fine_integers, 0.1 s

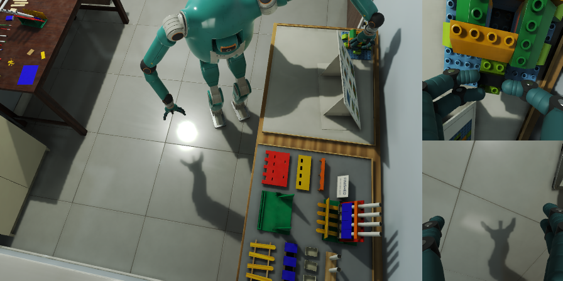R 72 -418 339, 0 -1 -100, 1 100 -1, 126, tips 0 -75 146, 12 74 147, -12 74 147. L 308 705 835, -10 2 -99, 31 95 -1, 22, tips 0 20 129, 12 -23 131, -12 -16 129. Base. Camera 1244 -280 2304, -42 3 -91, 28 95 -10
7193,-41803,33928,-98,-31415,96,12610,0,-7491,14558,1151,7366,14673,-1152,7366,14673,30786,70464,83502,-4798,-30029,-38,2189,0,1971,12950,1152,-2256,13061,-1151,-1601,12866,0,0,0

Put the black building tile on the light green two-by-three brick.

7186,-41806,33956,-97,-31415,100,12610,0,-7487,14560,1152,7360,14675,-1151,7360,14675,30785,70458,83226,-4797,-30027,-20,2389,0,2124,12948,1151,-2406,13059,-1151,-1802,12972,-3,2,0
